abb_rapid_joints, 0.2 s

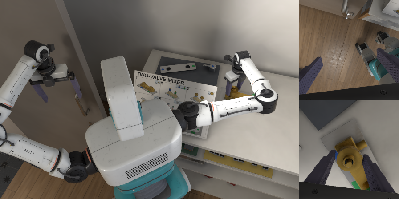R joints 82 111 -93 95 -88 79 160, 237 -639 69, 0 0 -100, 7 -100 0, 64. L joints 157 38 -113 96 -38 106 -144, 330 190 444, 0 0 -100, -34 -94 0, 128. Torso joints 396. Base. Camera -458 91 1337, 55 -19 -81, -43 -90 -8
T_ROB_R: MoveAbsJ [81.5,110.7,-92.6,94.8,-87.7,79.4,159.7], vmax, fine, tool0;
T_ROB_R: g_MoveTo 64.0;
T_ROB_L: MoveAbsJ [156.7,37.9,-112.9,96.3,-37.6,106.2,-144.4], vmax, fine, tool0;
T_ROB_L: g_MoveTo 128.0;
Set_torso [395.5];
Set_base [0.0,0.0,0.0];

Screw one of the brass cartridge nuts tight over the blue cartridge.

T_ROB_R: MoveAbsJ [82.6,110.7,-93.3,94.8,-88.2,79.9,130.3], vmax, fine, tool0;
Set_base [-0.2,0.0,0.0];
